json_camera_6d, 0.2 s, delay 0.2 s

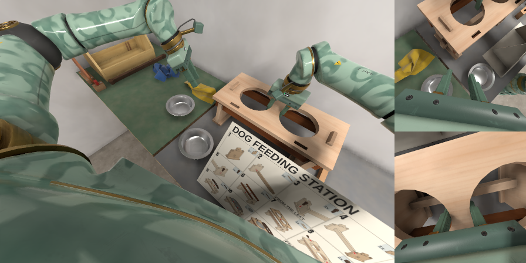R 309 -78 531, 0 53 85, -73 -58 37, 40. L -9 -192 489, 47 53 71, -10 83 -55, 38. Base. Camera 572, 0 -54 -84
{"right": {"position": [0.309, -0.078, 0.531], "rotation": [-0.685, 0.618, -0.385, -0.728, -0.580, 0.366], "gripper": 0.040}, "left": {"position": [-0.009, -0.192, 0.489], "rotation": [0.878, -0.184, -0.443, -0.103, 0.830, -0.549], "gripper": 0.038}, "base": [0.000, 0.000, 0.000]}

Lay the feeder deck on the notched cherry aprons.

{"right": {"position": [0.309, -0.069, 0.545], "rotation": [-0.687, 0.617, -0.384, -0.727, -0.580, 0.368], "gripper": 0.029}, "left": {"position": [-0.009, -0.192, 0.488], "rotation": [0.877, -0.184, -0.443, -0.103, 0.830, -0.548], "gripper": 0.038}, "base": [0.000, 0.000, 0.000]}
